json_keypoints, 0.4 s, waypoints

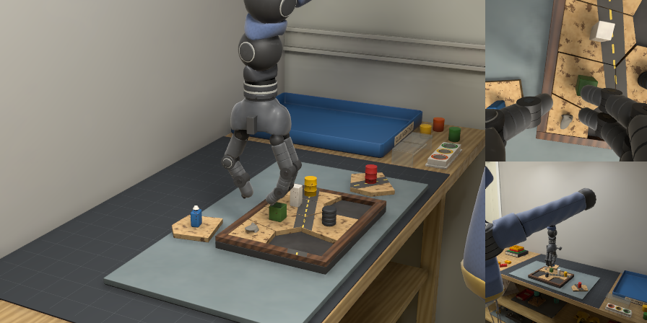R 644 114 99, -1 0 -100, -88 -48 0, 32, tips 0 -28 177, 15 27 178, -15 27 178. Camera -420 1004 661, 73 -59 -34, -63 -78 -1
{"arm": {"points": [645.0, 113.6, 218.5, 667.2, 126.1, 98.4, 621.6, 101.3, 98.6], "thumb": [0.0, -27.7, 176.7], "index": [15.2, 26.7, 177.8], "middle": [-15.2, 26.7, 178.1]}}

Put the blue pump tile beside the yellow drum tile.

{"arm": {"points": [722.4, 199.7, 217.5, 736.5, 221.7, 97.6, 708.2, 178.4, 97.5], "thumb": [0.0, -27.5, 177.0], "index": [15.2, 27.1, 177.8], "middle": [-15.2, 27.1, 178.1]}}
